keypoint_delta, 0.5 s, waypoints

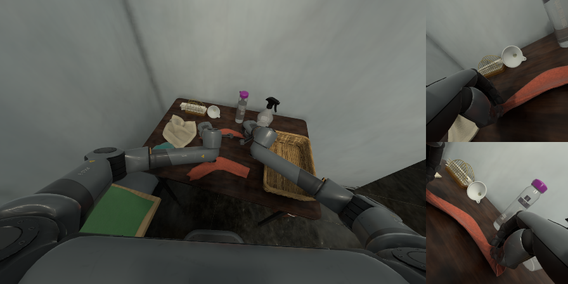R 173 597 508, -3 96 26, -14 -27 95, 0, tips 18 42 121, 24 58 124, 6 58 124, -13 55 121. L -33 598 502, -7 97 24, 31 25 -92, 0, tips 17 -42 121, 24 -57 123, 6 -58 123, -13 -56 121. Base. Head 3 53. Camera 1357, 0 80 60, 100 0 0

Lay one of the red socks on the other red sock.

R498469505502503474502507475t500506498i500494498m500497499r500499500 L495468503509503474508507474t501496499i500505499m500501500r500501500
